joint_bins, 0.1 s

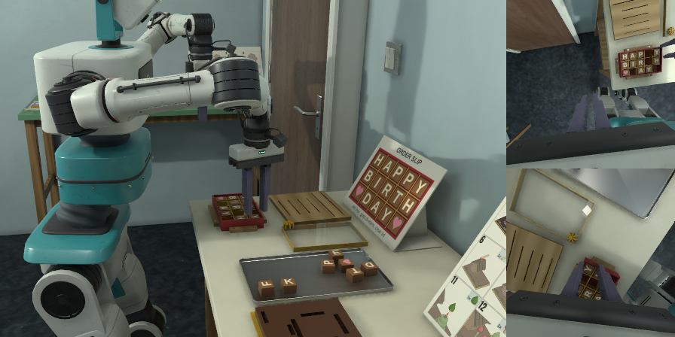R joints 102 17 -111 103 -82 70 -35, 403 -32 56, 0 1 -100, -89 -47 0, 33. L joints 146 70 -118 141 -59 93 76, 260 260 218, 0 0 -100, 16 -99 0, 14. Torso joints 379. Base. Camera 335 -1200 562, 5 94 -33, 100 -5 2

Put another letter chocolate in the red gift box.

129 139 125 124 129 129 92 66 128 128 128 128 128 128 128 27 128 128 128 128
